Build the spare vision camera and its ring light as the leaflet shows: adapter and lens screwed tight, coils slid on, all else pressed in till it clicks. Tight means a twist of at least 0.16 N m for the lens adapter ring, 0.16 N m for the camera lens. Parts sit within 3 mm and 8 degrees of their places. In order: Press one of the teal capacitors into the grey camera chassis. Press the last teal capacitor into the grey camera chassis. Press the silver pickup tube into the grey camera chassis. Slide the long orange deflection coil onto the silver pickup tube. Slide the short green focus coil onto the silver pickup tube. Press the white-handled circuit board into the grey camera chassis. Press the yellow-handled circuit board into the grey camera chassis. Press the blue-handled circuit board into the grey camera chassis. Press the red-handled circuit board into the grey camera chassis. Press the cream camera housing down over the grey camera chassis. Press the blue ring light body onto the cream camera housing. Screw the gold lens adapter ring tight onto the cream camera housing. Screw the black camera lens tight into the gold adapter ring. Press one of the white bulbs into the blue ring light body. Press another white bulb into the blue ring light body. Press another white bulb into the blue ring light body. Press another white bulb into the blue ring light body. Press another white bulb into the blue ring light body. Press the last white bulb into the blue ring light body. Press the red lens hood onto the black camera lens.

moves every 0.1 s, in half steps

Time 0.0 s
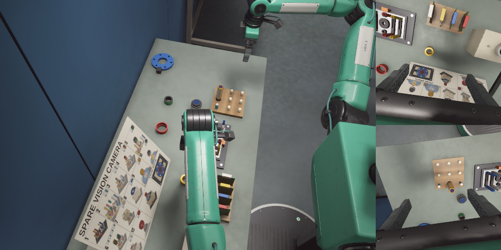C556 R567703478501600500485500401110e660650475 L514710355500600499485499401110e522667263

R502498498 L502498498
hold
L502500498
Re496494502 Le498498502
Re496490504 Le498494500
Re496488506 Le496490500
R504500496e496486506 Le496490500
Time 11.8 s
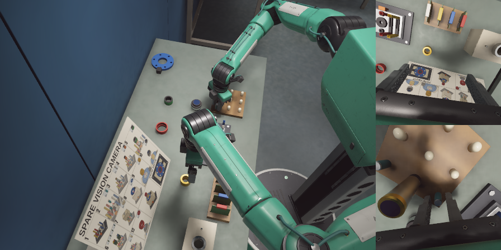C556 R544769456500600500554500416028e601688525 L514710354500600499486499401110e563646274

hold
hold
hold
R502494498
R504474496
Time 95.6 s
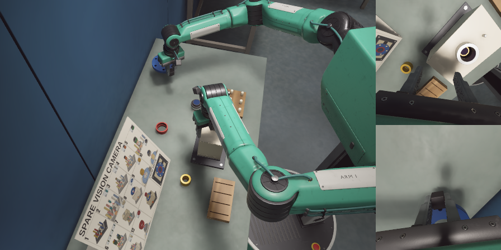C556 R492754492498600502417500444023e582684518 L528731394500600500591500540060e555654307

R553456434502432502500 L467510440500430500500
R553460432502432502500 L467518438500430500500
R551460432502430500500 L465524439500430500500
R551460432500430500500 L465534439500430502500
R551462432500430502500 L465544439500430502500
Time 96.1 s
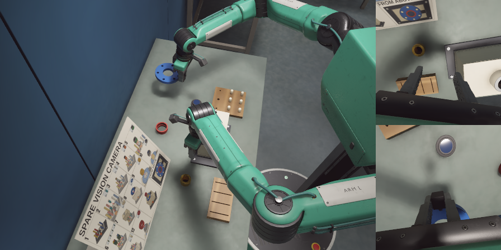C556 R505744475497600501467500406023e586678523 L518736379500600500548500588060e556657297

R553464434500430502500 L465560439500432500500
R553464432500430502500e498486504 L467576442500436500500
R551466432500432502500 L476584456500452500500
R551468432500432502500 L486582471500468502500
R553470432500432502500 L495564484500482502500
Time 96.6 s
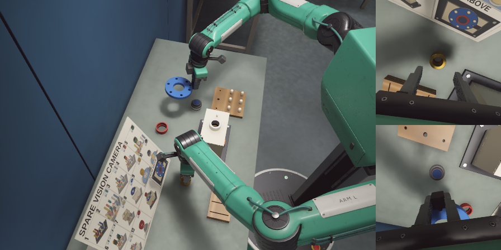C556 R518736457495600499530500405023e586675524 L510757366501600500499500600060e559669293

R553472434498432502500 L500542494
R553474432498432502500 L502520498
R553478432498432502500
R553482432498432500500
R551488434498434500500
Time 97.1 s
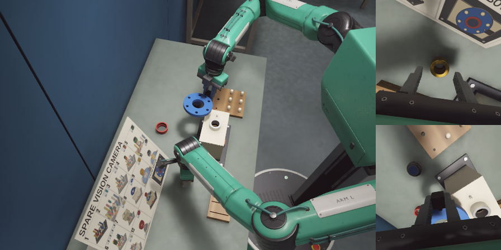C556 R532730439496600494581500441023e583677521 L509763366500600500497500600060e560672294

R549498436498436502500
R542510446500446502500
R529522464500466500500
R515526483498484500500
R506518496
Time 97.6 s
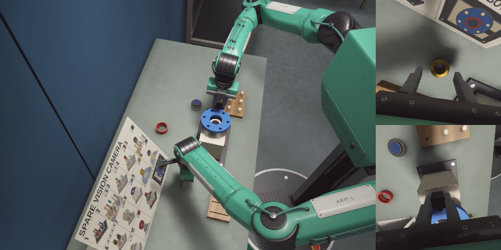C556 R540734428498600492597500478023e579684517 L509763366500600500497500600060e559672294

hold
hold
hold
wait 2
R502496498504500500500
R502496496506500500500
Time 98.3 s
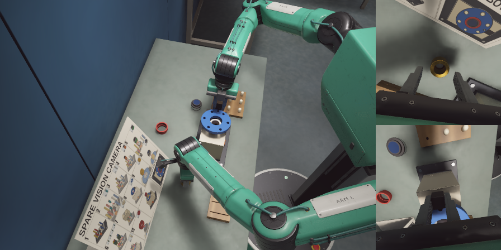C556 R540735428498600493598500478023e579684516 L509762366500600500497500600060e559672294

R502498496
R504502498
R504502498
R502502496500500500500
R502500496504500498500
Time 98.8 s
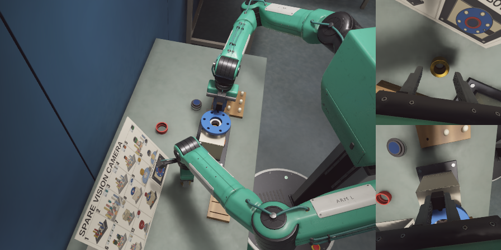C556 R540736427499600495598500478023e578685515 L509762366500600500497500600060e559672294

R502500496508500497500
R502502498510500499500
R502504498510500499500
R504506498506500500500
R504506498504500500500
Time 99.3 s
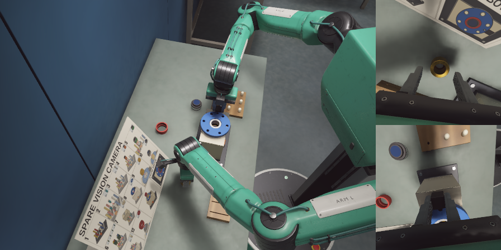C556 R540737427500600503598500478023e575688512 L509763366500600500497500600060e559672294

R502506498
R502504498
hold
hold
hold
R502498498500500500533
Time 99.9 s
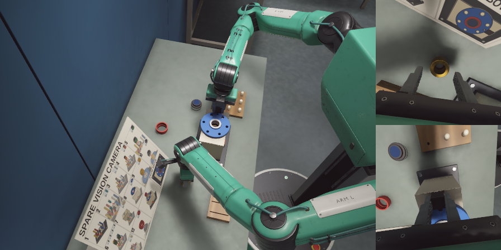C556 R540738427500600503598500478023e574688511 L509762366500600500497500600060e559672294

hold
hold
hold
hold
hold
R504496498498500500500
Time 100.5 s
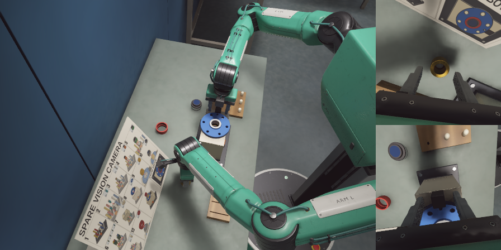C556 R540738427501600503598500478056e574689511 L509763366500600500497500600060e559672294

R502490496494500500500
R499486488494500502503
R498482476
R495484460
R489488443
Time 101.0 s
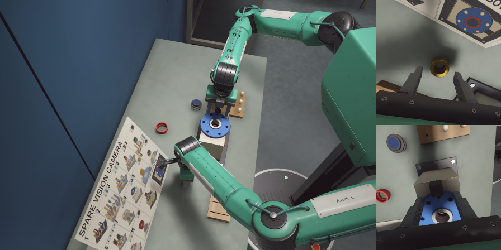C556 R539735421500600500598500478059e572690509 L509762366500600500497500600060e559672294

R489494437
R489500443
R493504460
R498506476
R501510490
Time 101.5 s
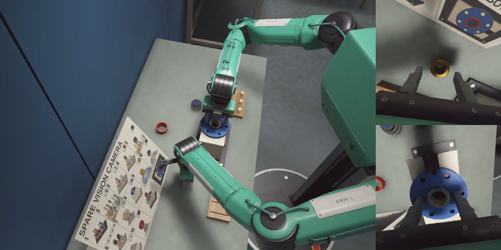C556 R536736410500600500597500478059e564696497 L509763366500600500497500600060e559672294

R502514496
R502518498
R502522498
R502526498
R502526498
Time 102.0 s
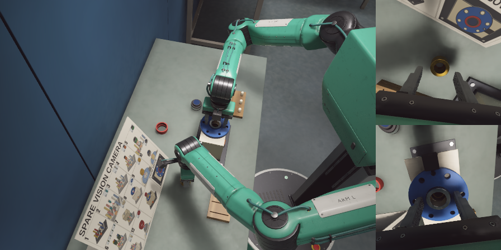C556 R536738410500600500598500478059e565697497 L510762366500600500497500600060e559672294

R502520498
R502508498
R502496498
R504486498
R504480498
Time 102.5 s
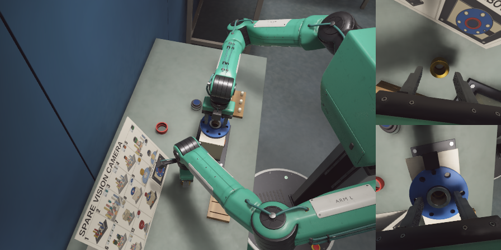C556 R536736410500600500598500478059e564697497 L509763366500600500497500600060e559673294

hold
hold
hold
hold
hold
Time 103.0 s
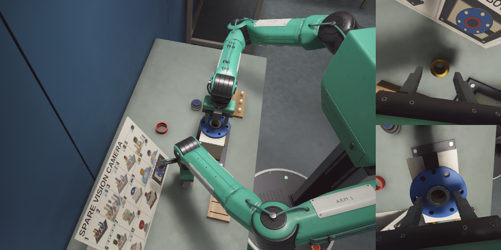C556 R536735410500600500598500478059e564696497 L509763366500600500497500600060e559672294

hold
R502498498
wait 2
L504522502
L504544504
L506550504
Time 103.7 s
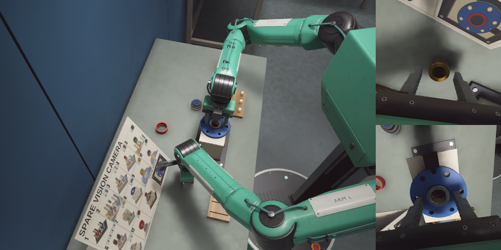C556 R536735410500600500598500478059e564696497 L510769366500600500497500600060e560675296

L502538500500500500460
L504522500500500500460
L502504498500500502460
L504500498500500502490
R502496500 L504500498500500500490
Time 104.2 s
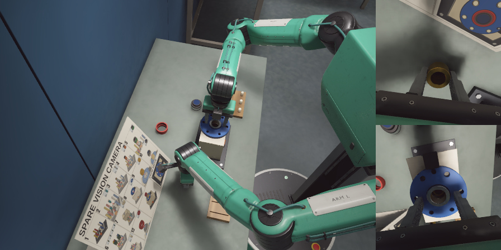C556 R536735410500600500598500478059e564696497 L510772366500600500497500600041e561678298

R500476506500496500500 L502500498500500500490
R497456514500486500509
R491454535500466500500
R486466553500448500500 L502496500
R481486566500440500500 L504472500
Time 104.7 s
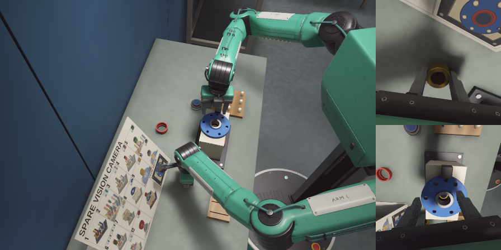C556 R533727419500600500600500506068e565689503 L510772367500600500497500600041e561678298

R481504568500438500500 L504440502500498500500
R481518568500438500500 L509410509500492500500
R481526568502436500500 L516396521500486500500
R481534568502436502500 L525394534500476500500
R481540568500436502500 L534400547500466498500
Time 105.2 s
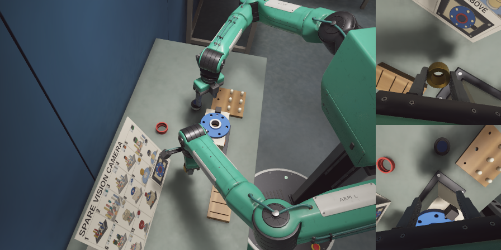C556 R528734437500600500580500560068e575679516 L513748372499600500483500598041e558666294

R481548568500436500500 L543410563500458498500
R481552568500438500500 L548422570500452500500
R481560566500440502500 L550434576500448500500e488470549
R481568564500440502500 L555440582502442500500e489474557
R486568549500452502500 L559454586502440498500e491482563
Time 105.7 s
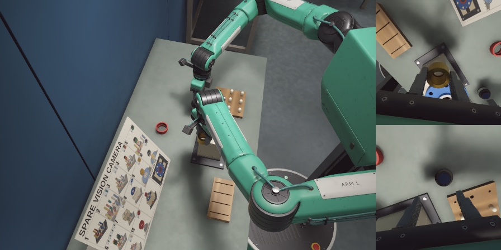C556 R522750455501600500536500593068e583675522 L526730392499600500439500579041e555657303

R491562537500464502500 L559468588500438498500
R496548520500478502500 L557486586500442500500
R499532508500490502500 L550502574500450500500
R502516500 L534518545502466500500
L515526517502484500500
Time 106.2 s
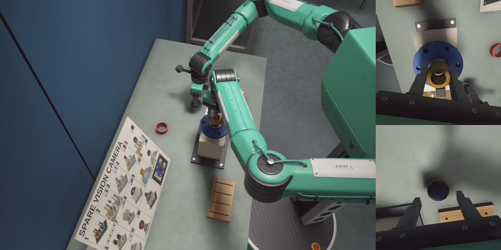C556 R521760460500600500522500598068e584677522 L538730410500600499412501547041e555657319

L504518500
L502506498
hold
L504498500
hold
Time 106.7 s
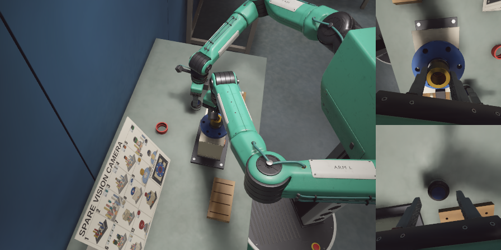C556 R521760460500600500522500597068e584677522 L538732410500600500412500547041e555659320

hold
L502500498
L502504500
L504506500
L504506500
L504504500
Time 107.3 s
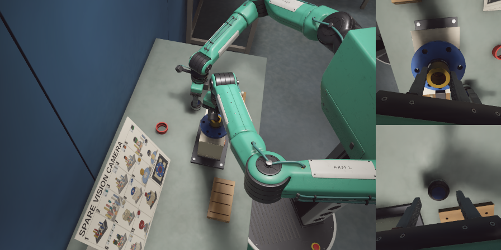C556 R521760460500600500522500597068e584677522 L538733410500600500412501547041e555659320

L502504500500508500500
L502504500500544500500
L502504500500584500500
L502504500500606500500
L502504500500610500500
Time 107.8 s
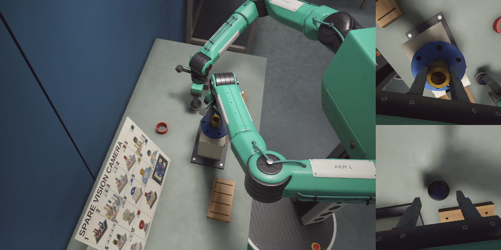C556 R521760460500600500522500597068e584677522 L538733410500600500446501584041e555659321

L502504500500610500500
L502504500500610500500
L502504502500612500500
L502504502500612500500
L502504502500612500500
